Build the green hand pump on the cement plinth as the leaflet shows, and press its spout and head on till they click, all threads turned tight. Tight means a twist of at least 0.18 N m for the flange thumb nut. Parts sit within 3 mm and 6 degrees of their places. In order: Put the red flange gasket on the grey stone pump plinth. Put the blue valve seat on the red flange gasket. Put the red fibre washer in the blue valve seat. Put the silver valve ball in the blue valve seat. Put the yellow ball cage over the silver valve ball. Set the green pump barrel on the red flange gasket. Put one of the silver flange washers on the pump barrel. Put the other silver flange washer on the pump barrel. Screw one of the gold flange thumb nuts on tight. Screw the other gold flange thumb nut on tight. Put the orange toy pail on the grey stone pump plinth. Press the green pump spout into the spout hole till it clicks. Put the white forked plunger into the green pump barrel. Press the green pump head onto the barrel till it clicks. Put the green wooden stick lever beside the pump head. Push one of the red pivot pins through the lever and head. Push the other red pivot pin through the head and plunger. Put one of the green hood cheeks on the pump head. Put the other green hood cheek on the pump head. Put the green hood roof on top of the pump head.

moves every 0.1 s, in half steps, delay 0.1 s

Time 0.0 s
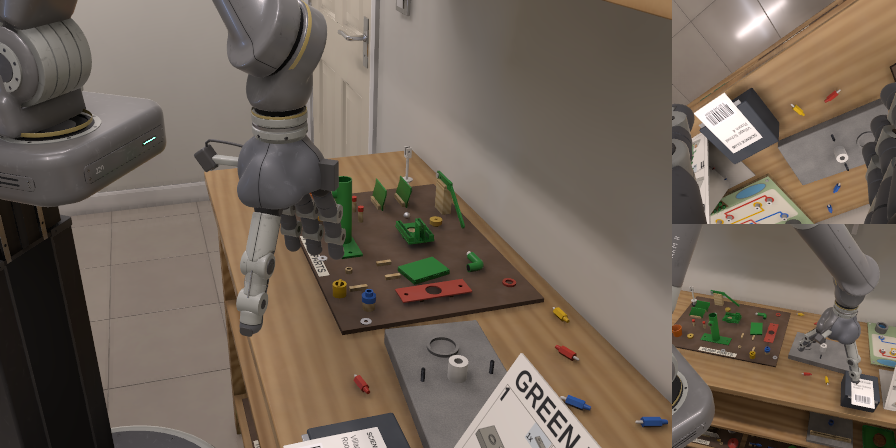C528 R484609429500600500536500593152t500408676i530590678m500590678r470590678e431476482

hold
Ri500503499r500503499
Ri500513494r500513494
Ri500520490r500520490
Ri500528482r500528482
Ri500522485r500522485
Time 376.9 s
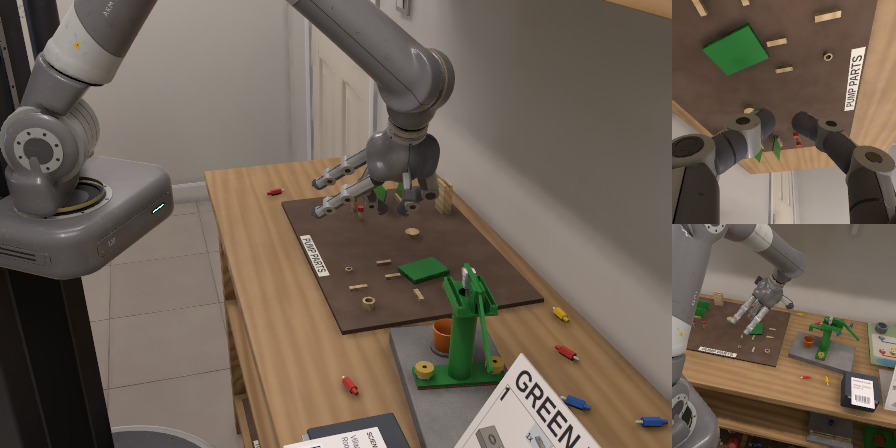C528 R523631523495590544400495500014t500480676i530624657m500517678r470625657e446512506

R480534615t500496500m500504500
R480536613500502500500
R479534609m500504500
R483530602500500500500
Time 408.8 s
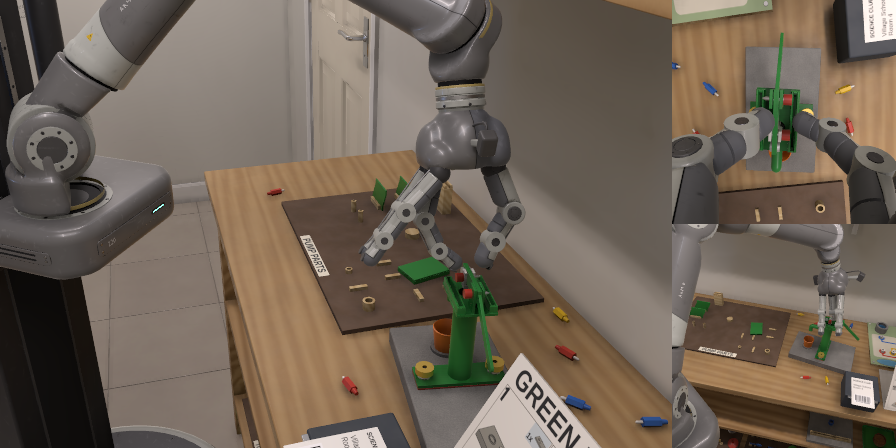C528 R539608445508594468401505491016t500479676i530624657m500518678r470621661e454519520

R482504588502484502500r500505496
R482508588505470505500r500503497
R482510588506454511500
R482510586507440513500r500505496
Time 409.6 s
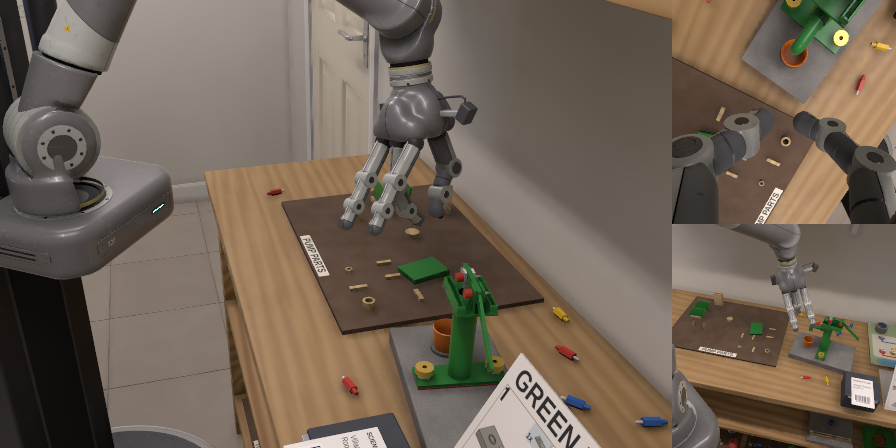C528 R531612483515598484431498427016t500479676i530624657m500518678r470624657e434506521

R482510588507434505500
R484510585505434503500
R482512586505434503500
R482512588505436503500
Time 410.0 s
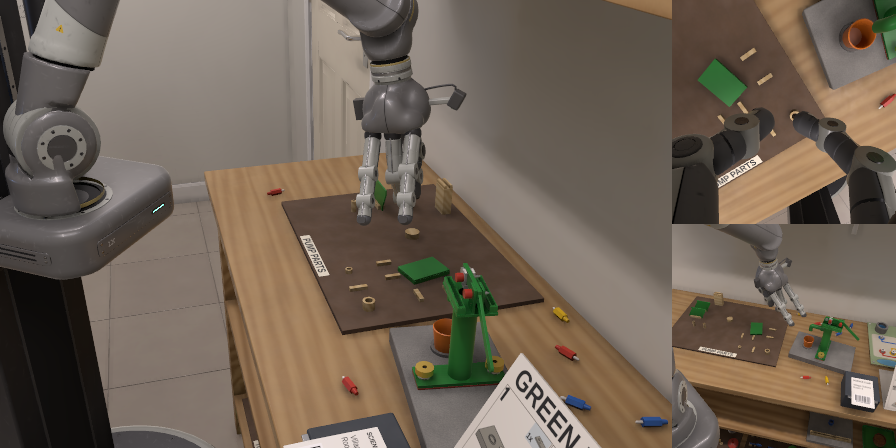C528 R527615503517598495476499403016t500479676i530624657m500518678r470625657e427503518

R482510588504436501500
R482512586504434499500
R484510585503434497500
R482510586503434497500
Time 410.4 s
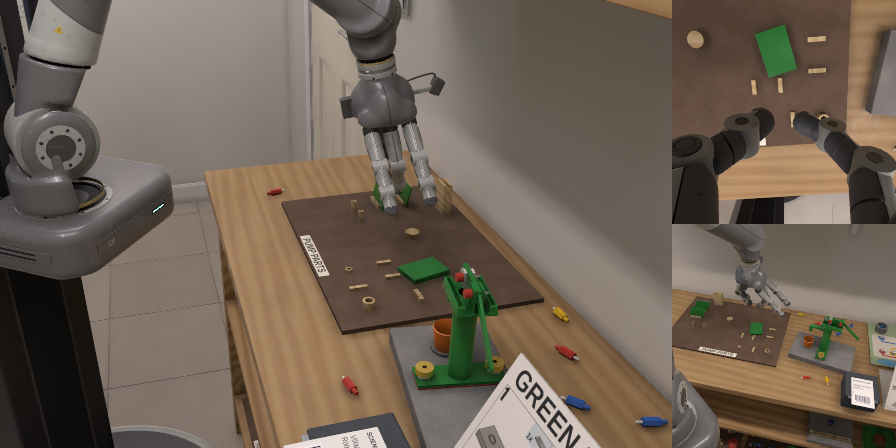C528 R523617522518598506526501403016t500479676i530624657m500518678r470625657e424502516

R482512588503434497500
R484512585503434495500
R484512587505434493500
R484512587505436493500
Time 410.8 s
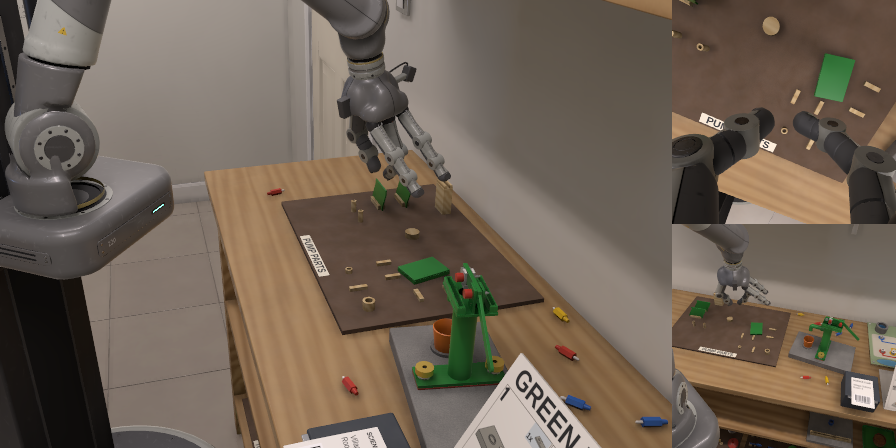C528 R519620542516597516570501428016t500479676i530624657m500518678r470625657e425502517

R486514585505436493500
R488514587506436490500
R491514588506436490500
R492516588506436489500
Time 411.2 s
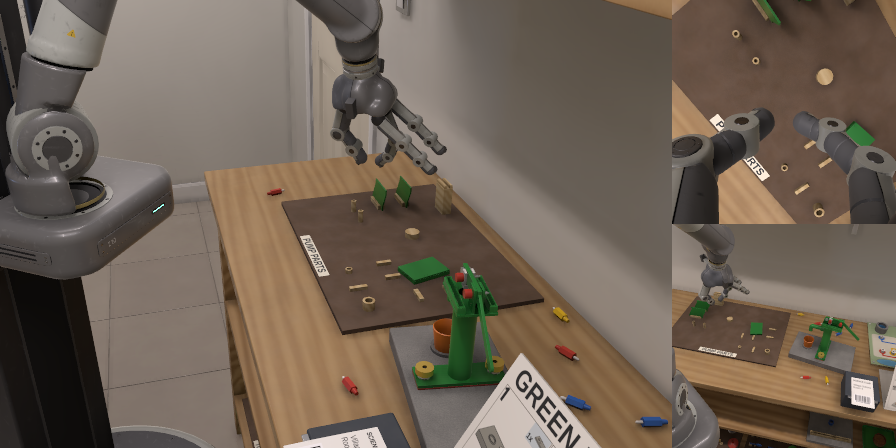C528 R516623562511596526595497470016t500479676i530624657m500518678r470625657e429504518

R498520586507436486500
R502522585509438486500
R508522582508448488500
R515524579507462492500e543530528
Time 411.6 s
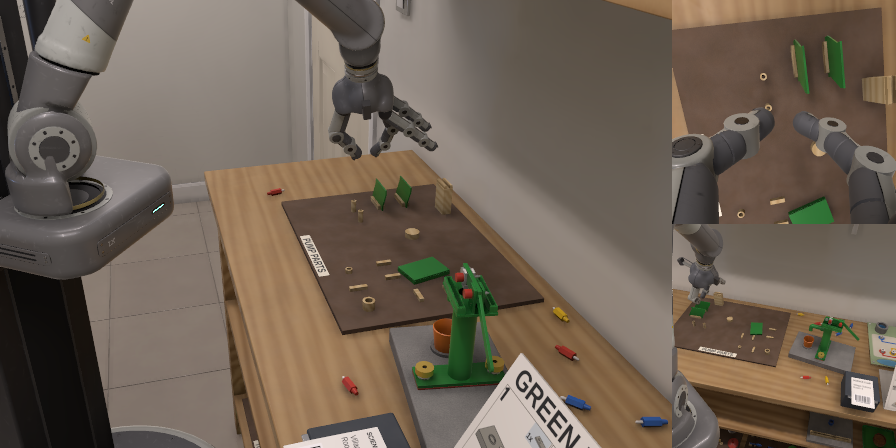C528 R516628581506594535598488515016t500479676i530624657m500518678r470625657e437508521

R524528571503480497500e545536535
R531528557500494502500
R540528541501500504500
R546530525501500504500
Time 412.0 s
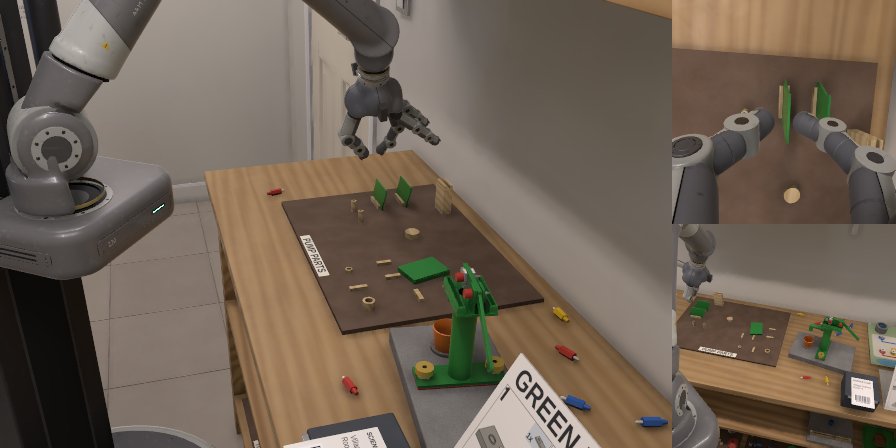C528 R522634594502593536596488524016t500479676i530624657m500518678r470625657e447517529

R549528510499500504500
R551524499
R545520492500500502500
R537516490
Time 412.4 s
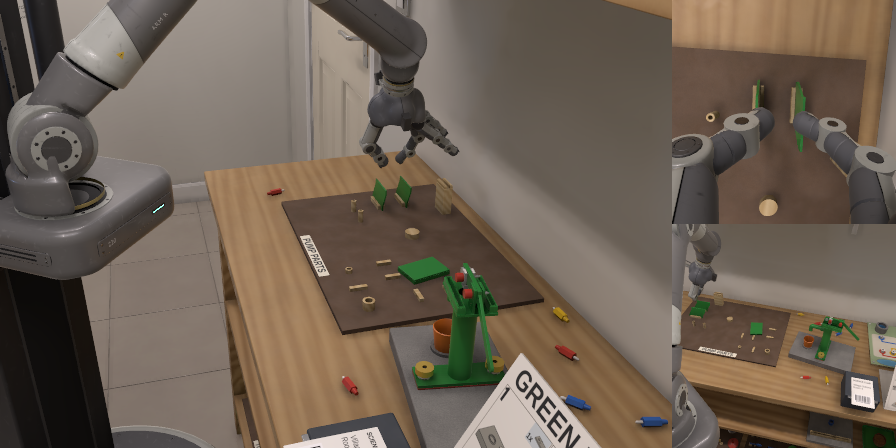C528 R533640595499594535596492525016t500479676i530624657m500518678r470625657e457526532

R530512489
R523510491500500500500
R513506493
hold
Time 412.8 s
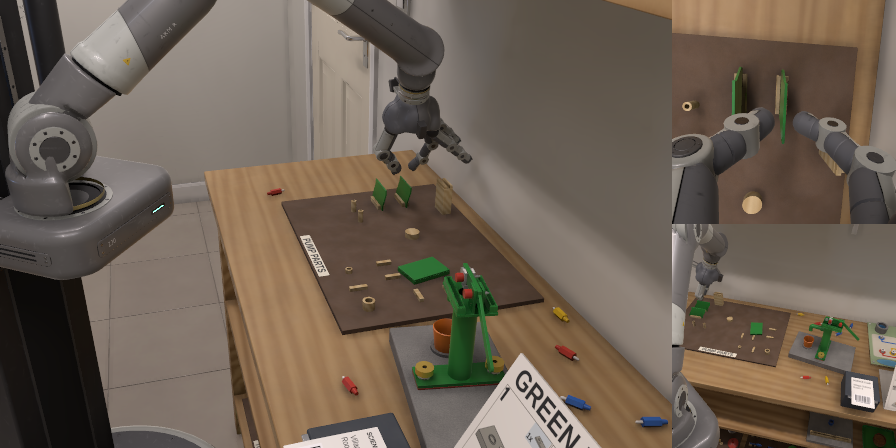C528 R538642593498594535596492525016t500479676i530624657m500518678r470625657e461530532

hold
hold
R499514504
R498530511
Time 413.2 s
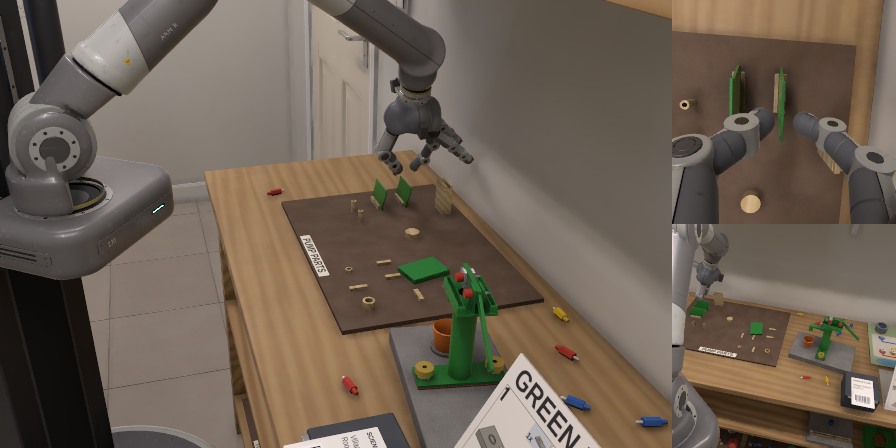C528 R538643593499594535596492525016t500479676i530624657m500518678r470625657e461530532

R499538515
R501536514
R500526510
R497518507t500504500m500496500
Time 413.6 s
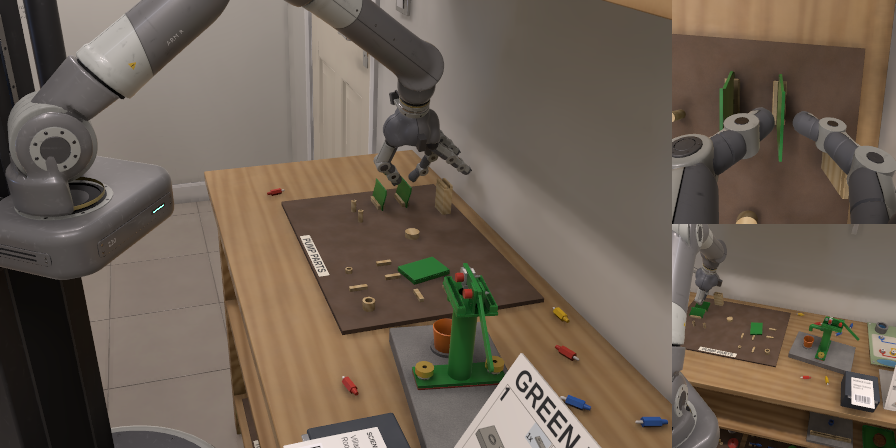C528 R538650596498594535597492525016t500479676i530624657m500518678r470625657e464534534

R498508502t500505500m500495500
Rt500505500m500495500
R500500500t500505500m500495500
Rt500505500m500495500
